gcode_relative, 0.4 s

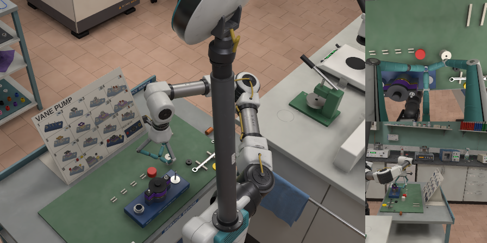R 449 -138 89, 2 0 -100, -54 -84 -1, 9, tips 0 -10 167, 10 5 168, -10 6 168. Camera -281 596 1375, 45 -53 -72, -73 -68 5

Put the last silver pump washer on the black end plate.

G91 G1 X-47.0 Y73.4 Z20.9 A-0.2 B0.2 C2.0 S5.4
